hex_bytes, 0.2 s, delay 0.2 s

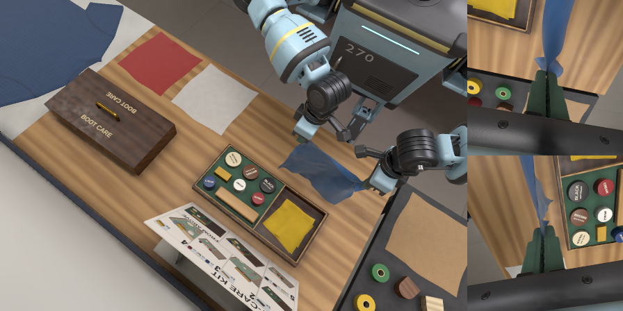R 233 709 386, -1 100 0, -59 0 -81, 2. L 408 729 260, -1 100 0, 59 1 81, 2. Base. Camera 969, 5 91 42, 100 -6 0

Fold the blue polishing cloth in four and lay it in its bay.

80A76F86A800800800F3B81688D872800800800F47800800800
